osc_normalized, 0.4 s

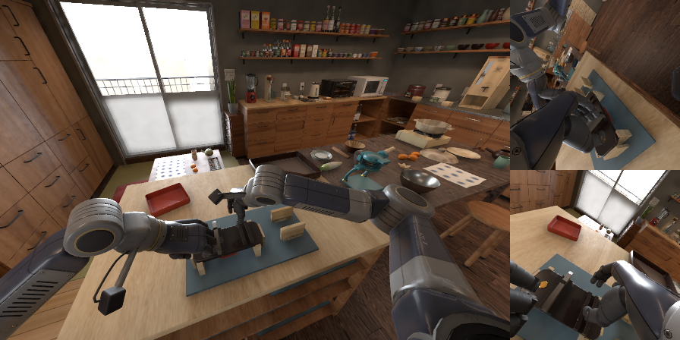R 494 -21 170, -1 16 -99, 98 20 2, 46, tips 15 16 124, 24 77 126, 6 78 125, -10 40 66, -22 39 60. L 394 91 164, 30 2 -95, -5 100 1, 27, tips 16 -27 124, 21 -68 125, 4 -69 125, -12 -71 122, -28 -73 109. Base. Head -10 33. Camera 121 -15 588, 82 -15 -55, -18 -98 0

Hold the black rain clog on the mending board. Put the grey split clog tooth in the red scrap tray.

[0.008, -0.138, -0.177, 0.060, -0.007, 0.060, 0.05, 0.000, 0.000, 0.000, 0.000, 0.000, 0.000, 0.000, 0.000, 0.000, 0.000, 0.000, 0.000, 0.000, 0.000, 0.000, 0.299, -0.159, -0.014, 0.012, -0.186, 0.074, 0.33, 0.000, 0.000, 0.000, 0.000, 0.000, 0.000, 0.000, 0.000, 0.000, 0.000, 0.000, 0.000, 0.000, 0.000, 0.000, 0.000, 0.000, 0.000, 0.000, 0.000]
